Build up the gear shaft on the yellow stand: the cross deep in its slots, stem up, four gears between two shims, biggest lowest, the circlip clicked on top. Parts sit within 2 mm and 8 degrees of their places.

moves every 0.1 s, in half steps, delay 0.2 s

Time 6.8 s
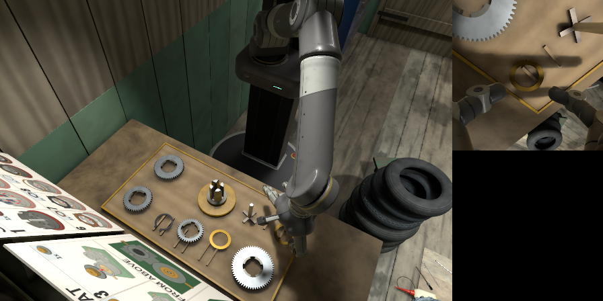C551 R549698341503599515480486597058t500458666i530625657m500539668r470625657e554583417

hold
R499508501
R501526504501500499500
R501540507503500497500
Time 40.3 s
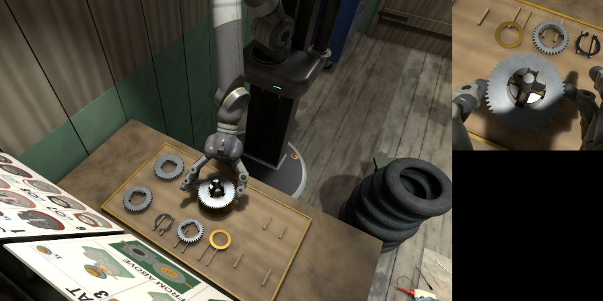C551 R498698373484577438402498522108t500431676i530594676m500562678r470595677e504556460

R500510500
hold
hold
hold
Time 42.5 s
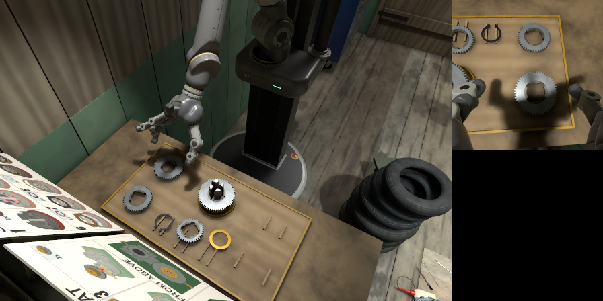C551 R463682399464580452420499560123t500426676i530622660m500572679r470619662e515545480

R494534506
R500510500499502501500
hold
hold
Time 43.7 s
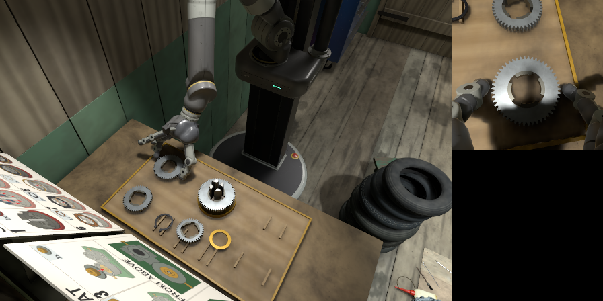C551 R457705402460581457426499567109t500431677i530622659m500563679r470621661e495558467

Rr500504496
Rt500499500
Rt500507500m500496500r500503497
Rm500495500
Rt500505500i500503497m500495500
Rm500495500
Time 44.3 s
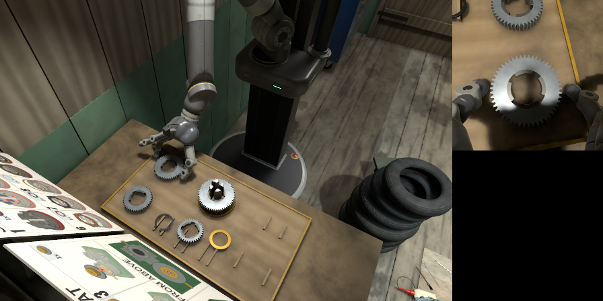C551 R457707402460581457426499567115t500430676i530622659m500568678r470622660e494559467

Rt500496500m500495500
Ri500503497m500495500
Rt500497500m500495500
Rm500495500
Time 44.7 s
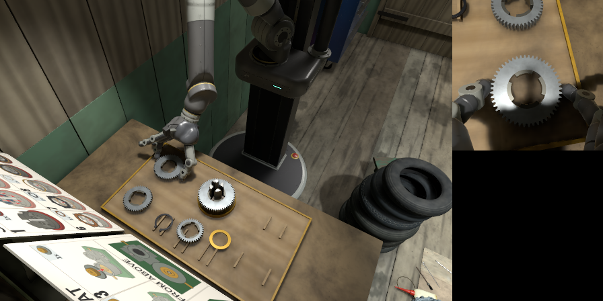C551 R457707402460581457426499567103t500433676i530621660m500560678r470621660e494559467

Rt500507500i500503497m500493500r500503497
Rt500515500i500499500m500482499r500499500
Rt500522500i500496503m500471497r500496503
Rt500522500i500494505m500469496r500494505
Rt500523499i500495504m500466495r500495503
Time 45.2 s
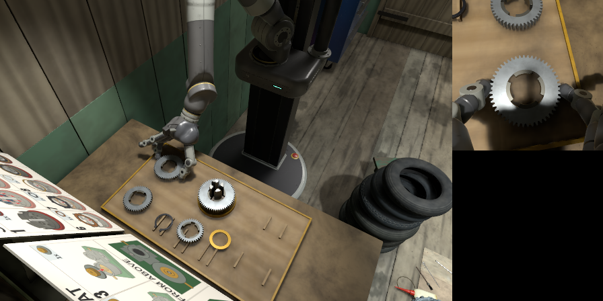C551 R457707402460581457426499567098t500435676i530619662m500557678r470619662e494559467

Ri500496502r500496502
Ri500497502r500497502
Ri500497502r500492505
Ri500494504r500492505
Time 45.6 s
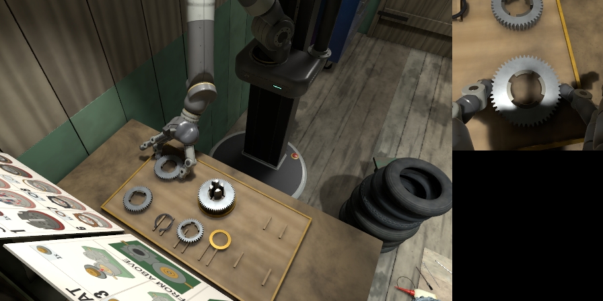C551 R457707402460581457426499567096t500437676i530609669m500557678r470610669e494559467

R500498500i500496503r500495503
R500486500i500498501r500495503
R501468499501498501500
R507440496500490500500
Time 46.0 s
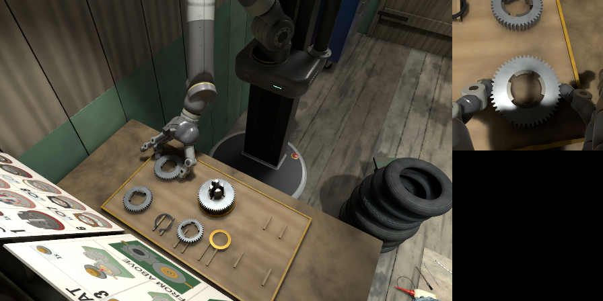C551 R457707402460581457426499567096t500437676i530606672m500557678r470606671e494559467

R514418491500480500500i500498501r500498501
R528410480500470500500
R547412465500464500500
R565426452500460500500i500497501r500499500
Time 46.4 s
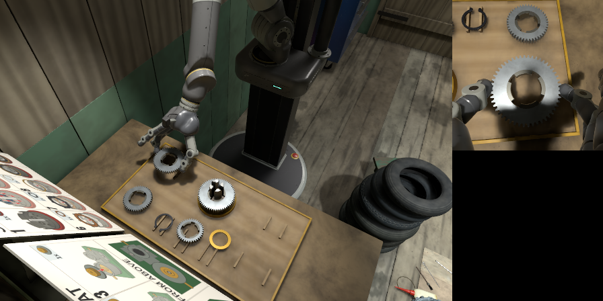C551 R460693401465581453419499559096t500437676i530604672m500557678r470601674e503551474

R576444443500458500500
R582462438499458499500i500497501r500498501
R585476435499458499500i500496502r500497501
R583486433499462499500i500495502
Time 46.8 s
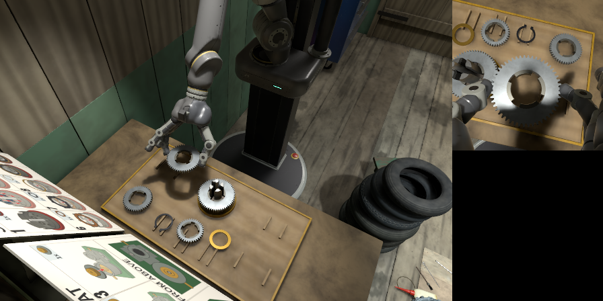C551 R475679390480581445405498532096t500437676i530601674m500557678r470600674e512545484

R581494436499466499500
R565504449499472499500i500497501r500497501
R545510466499482499500
R523506483499492499500
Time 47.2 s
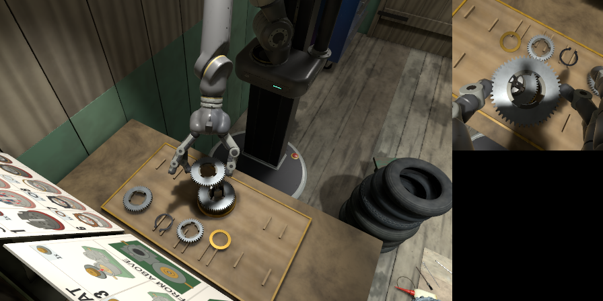C551 R493677375496581442400498505096t500437676i530595676m500557678r470597675e508547482

hold
hold
hold
R501516501
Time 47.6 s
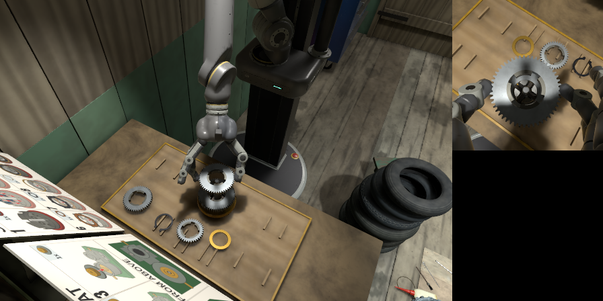C551 R498678372499581442400499499096t500437676i530595676m500556678r470594676e505549479

R501532501499500501500
R500534500
R500528500
R501522501
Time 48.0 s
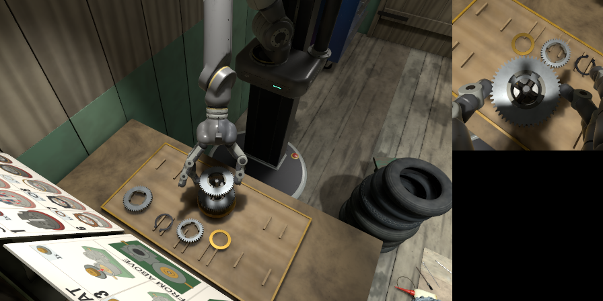C551 R498683372499581441400498499096t500437676i530595676m500557678r470594676e503550476

R501518501
R499522501
R501530501
R501536501
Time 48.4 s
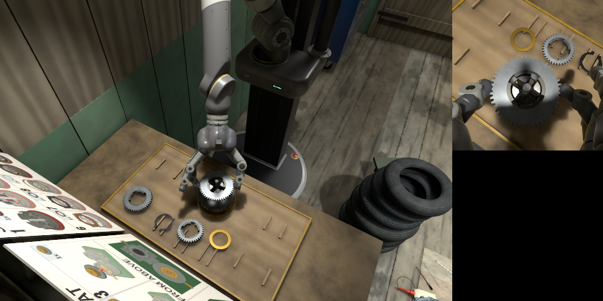C551 R498688372499581441400498499096t500437676i530595676m500557678r470594676e500553472

R501534501
R501524501
R500514500
hold
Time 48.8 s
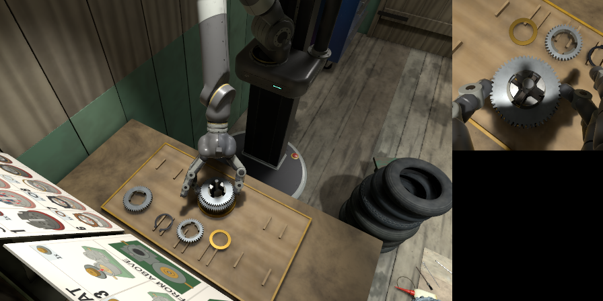C551 R498697372499581441400498499096t500437676i530595676m500557678r470594676e496557467

hold
hold
R500504500t500511500m500483499
R500502500t500499500m500499500
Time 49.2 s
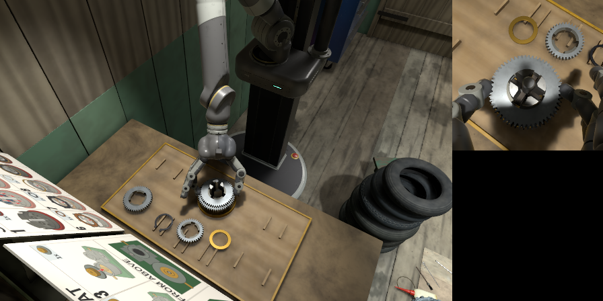C551 R498698372499581441400498499096t500437676i530595676m500557678r470594676e495558466

Rt500498500m500501500
R500496500t500498500m500502500
R500476500501502501500m500502500
R496454501501506501500m500501500
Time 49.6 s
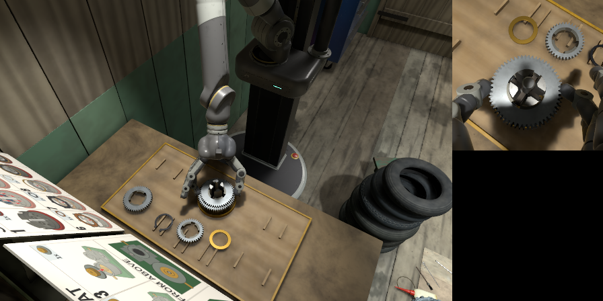C551 R498698372499581441400498499101t500435676i530595676m500559678r470594676e495558465

R482432501500512500500t500499500i500504498m500502500r500504498
R459418501499518499500t500497500i500515492m500507500r500515492
R432424500497524500500i500520489r500520489
R412440500497528500500t500499500i500519488r500519488
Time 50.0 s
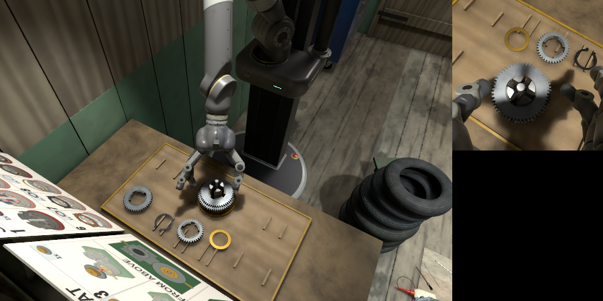C551 R495686372495581441400498506103t500434676i530597675m500560678r470596675e502552471

R398460497499530499500i500515489r500515489
R388478499499530501500i500510492r500510492
R388494499499530501500t500499500r500507494
R390510500497532500500i500503497
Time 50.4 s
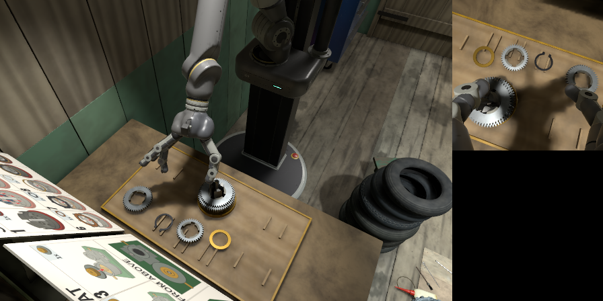C551 R474674372482580442404499528111t500432676i530620661m500566678r470619661e510547476

R391528502497532503500
R398544500497530503500
R417562499499528501500i500501499r500501500
R434576499500526503500
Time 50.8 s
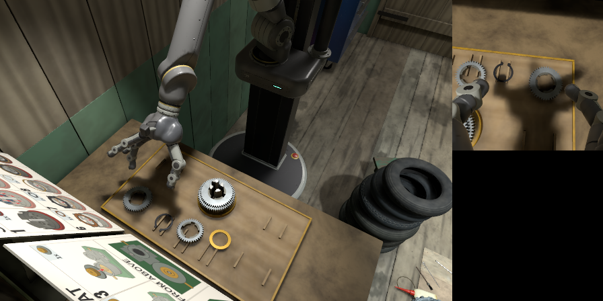C551 R449678372469579447413500549112t500431676i530624657m500566678r470624657e507551469

R462572499499520504500
R484560501499514504500
R496534504
hold
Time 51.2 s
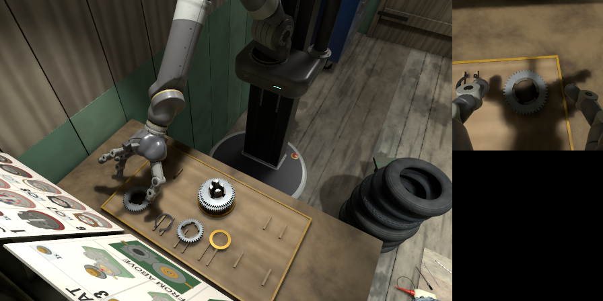C551 R437693372460578452423500563112t500431676i530624657m500566678r470625657e501560456

R503502500
hold
hold
hold
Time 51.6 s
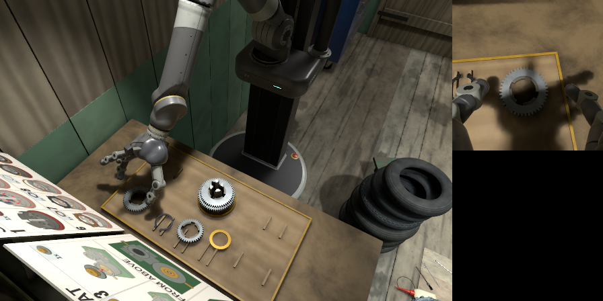C551 R436695372459578452424499565112t500431676i530624657m500566678r470625657e500562452

R500518497t500502500m500496500
R500536494t500509501i500497503m500486501r500497502
R500544494t500503500i500501500m500496500r500499500
R501540496t500511500i500496504m500486500r500496503e484526482
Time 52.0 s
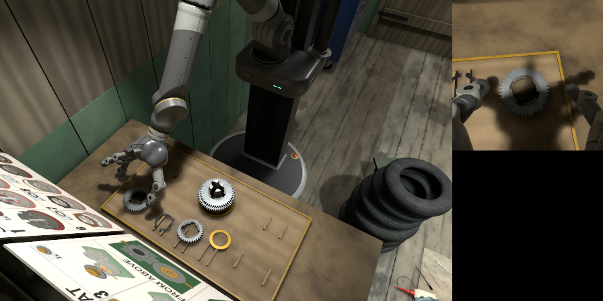C551 R436697372459578453424499565111t500431676i530624657m500566678r470625657e499563451

R501530499t500499500i500501499m500505500r500502498e489520486
R501522499e492514492
R500512500r500503498e493508496
Re499502499
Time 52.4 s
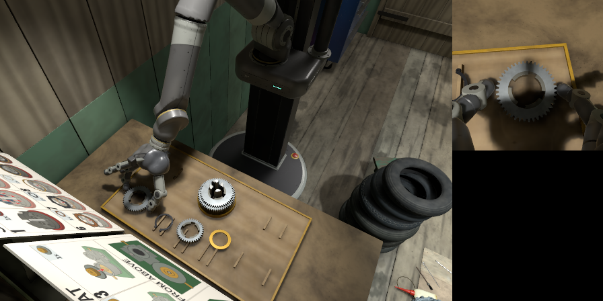C551 R437705371459578453424499565092t500439676i530622659m500554678r470622659e496569448

hold
hold
Rt500506500m500497500
Rt500507500m500496500
Rt500505500
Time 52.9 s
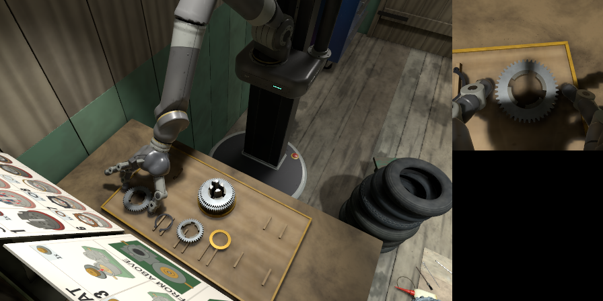C551 R437707371459578453424499565104t500435676i530624657m500562678r470625657e495570447

Rm500496500
Rm500496500
Rt500501500m500496500
Rt500503500m500496500
Rm500495500
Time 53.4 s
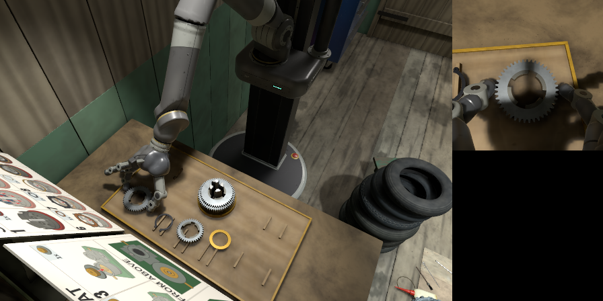C551 R437707371459578453424499565093t500441676i530624657m500557678r470625657e495570447

Rt500503500m500495500
Rt500499500m500499500
Rt500507500i500497503m500488499r500498502
Rt500515499i500493506m500476497r500494505
Rt500520498i500493506m500469495r500492507
Ri500492506r500492506
Rt500522498i500492506m500467494r500492506
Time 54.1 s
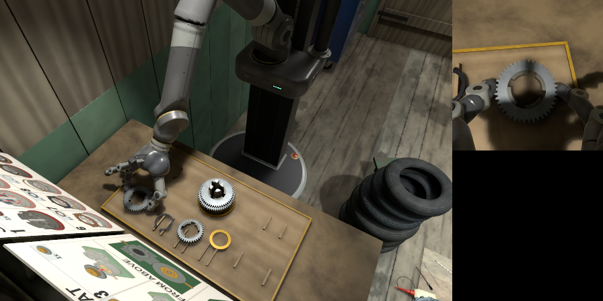C551 R436707371459578453424499565085t500443676i530622659m500552678r470623659e495570447

Ri500492506r500492506
Ri500492505r500492505
R500496500i500492505r500492505
R500486500i500492505r500494504
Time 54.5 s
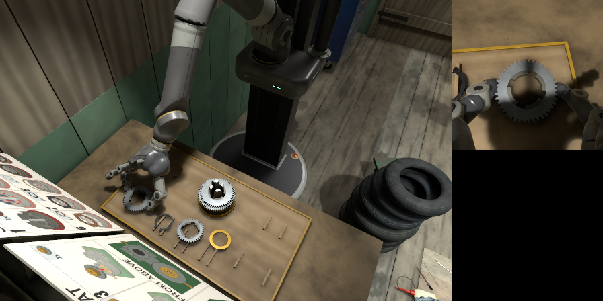C551 R437707371459578453424499565084t500444676i530612667m500551678r470613667e495570447

R500468500500498500500i500492505r500493504
R506444503500494500500
R517424503500490500500i500497501r500497501
R540416503500486500500r500497501
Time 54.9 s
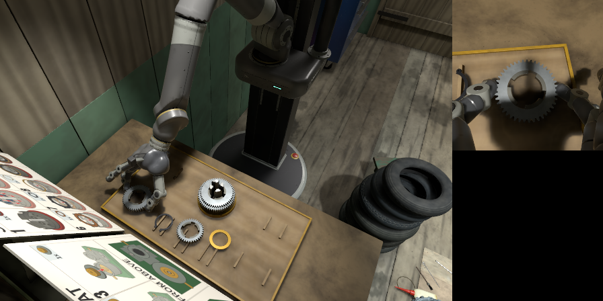C551 R437704371459578452423499564084t500444676i530602673m500551678r470604672e496568448

R564418501500482500500
R582432503501480499500i500497501r500496502
R595446504501480499500i500496502r500496502
R603462504499478499500
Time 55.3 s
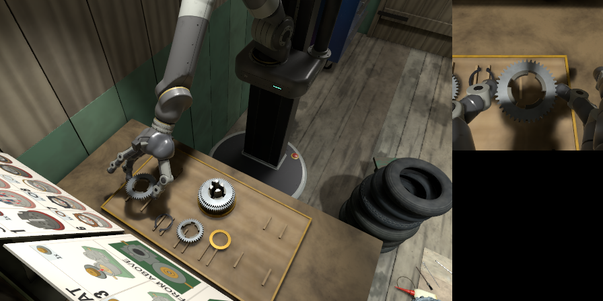C551 R445687371464578448417499556084t500444676i530599674m500551678r470599675e504556459

R606472504499478499500
R606480504500478500500
R610488503500478500500
R607496503500480497500
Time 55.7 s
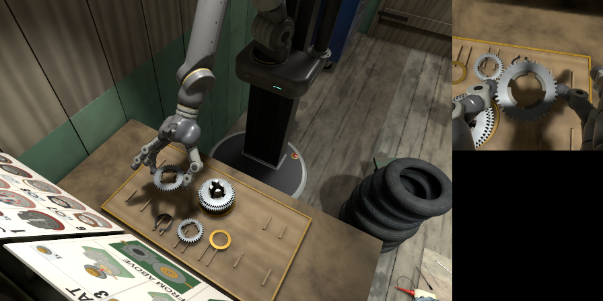C551 R467678372473578443409499542084t500444676i530595676m500551678r470595676e513549469

R596500503500484497500
R578506501500488500500
R557510500500490500500
R528508500
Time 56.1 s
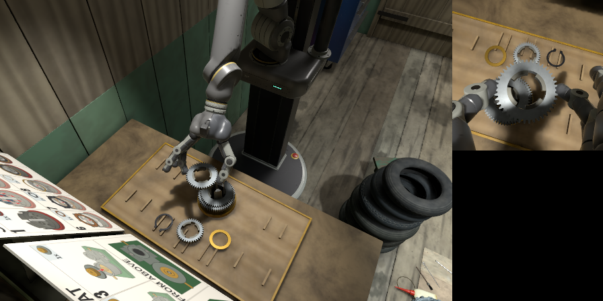C551 R490676373481578440404499529084t500444676i530595676m500551678r470595676e520545473

R507502501
hold
hold
hold
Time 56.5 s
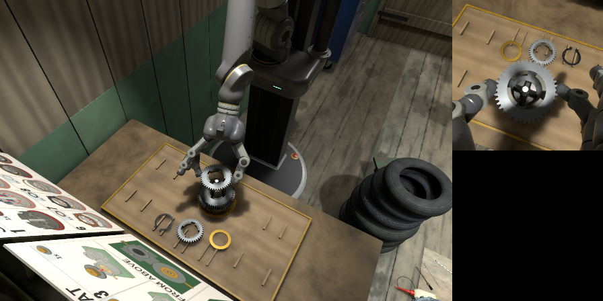C551 R498678373484578439403499525084t500444676i530595676m500551678r470595676e522545472

R501516499
R503532497501500501500
R500534497
R499528499501500501500
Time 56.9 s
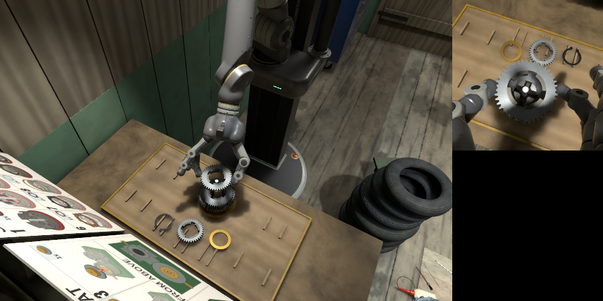C551 R498679373484578439403499525084t500444676i530595676m500551678r470595676e521546471

R499522501
R501518501e500508480
R501518501e500508480
R501522501e491512480
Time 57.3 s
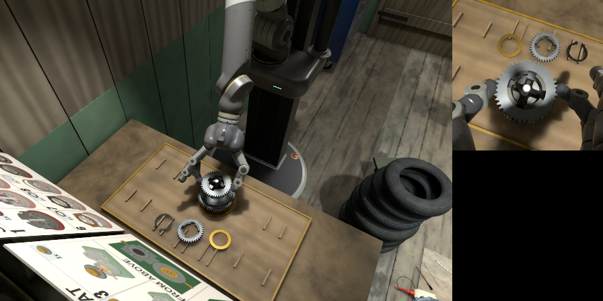C551 R498687372483578440403498525084t500444676i530595676m500551678r470595676e518548465

R500526500e484516479
R500528500e483516477
R501522501e487514482
R501514501e491508489
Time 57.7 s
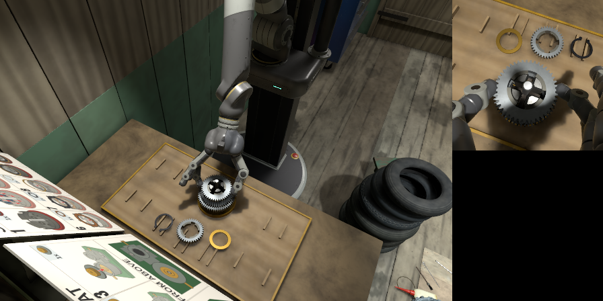C551 R498692372483578440403498525084t500444676i530595676m500551678r470595676e516551460

Re497504494
hold
hold
Rt500511499m500483498
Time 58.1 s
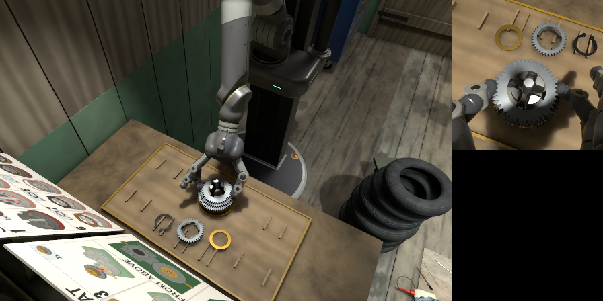C551 R498695372483578440403498525084t500444676i530595676m500551678r470595676e513553458

R500504500t500500499m500499500
R500502500t500499500m500501500
R499498499501502501500
R493486490504504501500
R486474480506506500500
